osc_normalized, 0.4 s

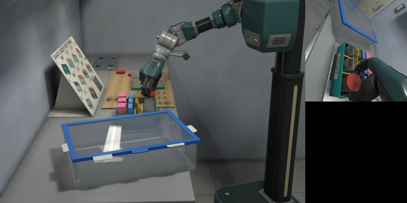R 581 55 104, 19 -17 -97, 66 75 0, 43, tips 15 16 124, 24 74 125, 6 74 125, -10 43 56, -22 42 51. Base. Camera 1013 1654 644, -25 -91 -33, -96 27 -2

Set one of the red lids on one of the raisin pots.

[0.019, -0.020, -0.029, 0.092, 0.104, 0.001, 0.40, 0.000, 0.000, 0.000, 0.000, 0.000, 0.000, 0.000, 0.000, 0.000, 0.000, 0.000, 0.000, 0.000, 0.000, 0.000, 0.000, 0.000, 0.000]
